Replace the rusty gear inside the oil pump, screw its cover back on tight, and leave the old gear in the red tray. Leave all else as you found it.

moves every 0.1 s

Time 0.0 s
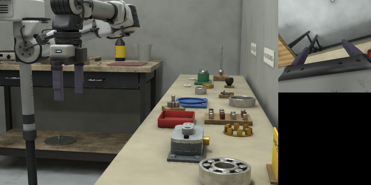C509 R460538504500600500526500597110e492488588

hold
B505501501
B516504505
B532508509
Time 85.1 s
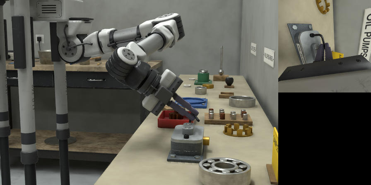C509 R541552505582557502557418500005e528495584

R497502500499501491500e494491491
R495503500499505494500
R494503500500510498500
R494504500500513500500
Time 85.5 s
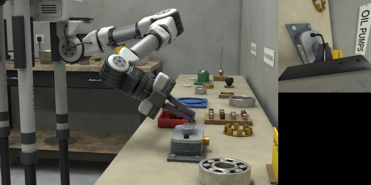C509 R539552505586551494551414496005e527492583

R495502501500513501500
R495500501500514501500
R495501501500514501500e504490519
R495500501500514500500
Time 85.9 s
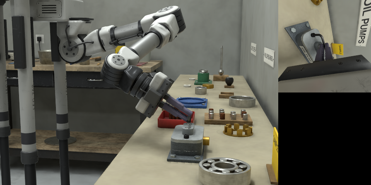C509 R537552505583551478549414487005e530489590

R495501501501513500500
R497501501501509500500
R498501501
hold
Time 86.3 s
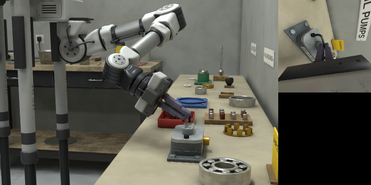C509 R536552505581551470547414482005e531488595

hold
R497501501501506500500
R495501502501512500500
R494501503501515501500
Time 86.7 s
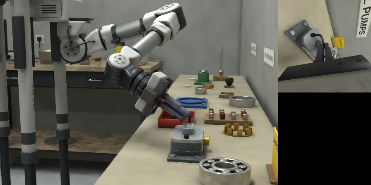C509 R535552505577550462545414478005e531487599

R495501503501514501500e504499524
R496501502502509500500e504502516
hold
hold
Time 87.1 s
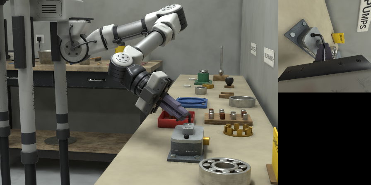C509 R534552505573551455543414473006e533487605

R498501501501501500500
hold
hold
R501501500501494500500
R503500499501488500500
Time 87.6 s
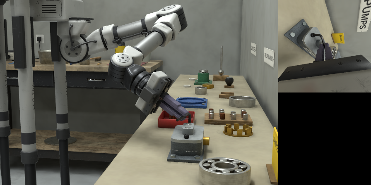C509 R534552505574551456544414475006e533488604

R502499500501490500500
R501496500
R500493501500499500500
R500490500
